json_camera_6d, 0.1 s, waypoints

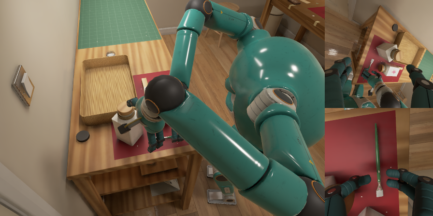R 50 104 871, 1 67 74, 15 74 -66, 29, tips 0 -24 130, 12 22 131, -12 23 131. L -57 48 595, -26 31 92, -49 -86 15, 125, tips 0 72 146, 12 -70 146, -12 -70 146. Base. Camera 1542, 0 -68 -74
{"right": {"position": [0.050, 0.104, 0.871], "rotation": [0.988, -0.119, 0.098, 0.154, 0.735, -0.660], "gripper": 0.029, "thumb": [0.000, -0.024, 0.130], "index": [0.012, 0.022, 0.131], "middle": [-0.012, 0.023, 0.131]}, "left": {"position": [-0.057, 0.048, 0.595], "rotation": [-0.830, 0.415, -0.374, -0.495, -0.857, 0.147], "gripper": 0.125, "thumb": [0.000, 0.072, 0.146], "index": [0.012, -0.070, 0.146], "middle": [-0.012, -0.070, 0.146]}, "base": [0.000, 0.000, 0.000]}

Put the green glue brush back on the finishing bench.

{"right": {"position": [0.049, 0.092, 0.859], "rotation": [0.988, -0.119, 0.096, 0.153, 0.736, -0.659], "gripper": 0.030, "thumb": [0.000, -0.025, 0.130], "index": [0.012, 0.023, 0.131], "middle": [-0.012, 0.023, 0.131]}, "left": {"position": [-0.056, 0.049, 0.595], "rotation": [-0.826, 0.425, -0.371, -0.505, -0.850, 0.150], "gripper": 0.125, "thumb": [0.000, 0.072, 0.146], "index": [0.012, -0.070, 0.146], "middle": [-0.012, -0.071, 0.146]}, "base": [0.000, 0.000, 0.000]}
